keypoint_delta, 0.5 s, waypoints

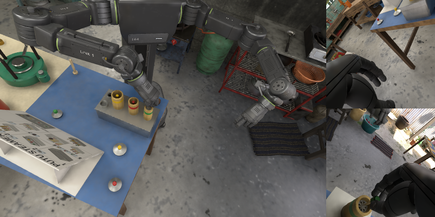R 30 599 395, -1 100 0, 88 1 -47, 4, tips 13 30 105, 20 47 105, 5 47 105, -9 35 48, -18 34 44. L 425 653 367, 0 100 0, 80 0 61, 32, tips 13 -17 105, 20 -62 105, 5 -62 105, -8 -34 56, -18 -33 50. Base. Camera 805, 12 84 52, 99 -14 0

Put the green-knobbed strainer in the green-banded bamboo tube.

R500530501504499497496499501t500499500i500501500m500501500r500500500l501500500 L500500500497500497504500503t500500500i500500500m500500500r500500500l500500500
